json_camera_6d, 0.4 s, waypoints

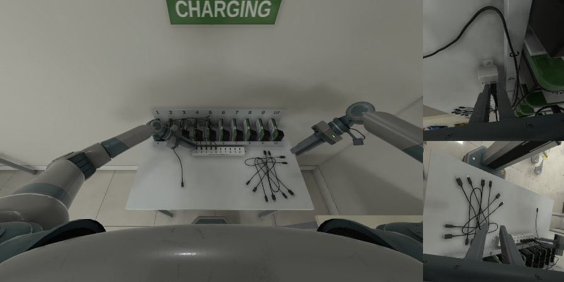R 398 50 669, -55 58 60, -83 -31 -46, 28. L -109 34 872, 70 40 59, 0 -83 56, 15. Base. Head 0 56. Camera 805, 0 -56 -83
{"right": {"position": [0.398, 0.050, 0.669], "rotation": [0.083, 0.752, -0.654, -0.830, -0.310, -0.463], "gripper": 0.028}, "left": {"position": [-0.109, 0.034, 0.872], "rotation": [-0.716, 0.392, 0.578, 0.000, -0.827, 0.561], "gripper": 0.015}, "base": [0.000, 0.000, 0.000], "head": [-0.002, 0.977]}

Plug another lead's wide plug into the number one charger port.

{"right": {"position": [0.398, 0.050, 0.669], "rotation": [0.083, 0.752, -0.654, -0.830, -0.311, -0.463], "gripper": 0.028}, "left": {"position": [-0.110, 0.043, 0.883], "rotation": [-0.721, 0.390, 0.573, 0.001, -0.826, 0.563], "gripper": 0.008}, "base": [0.000, 0.000, 0.000], "head": [-0.001, 0.976]}
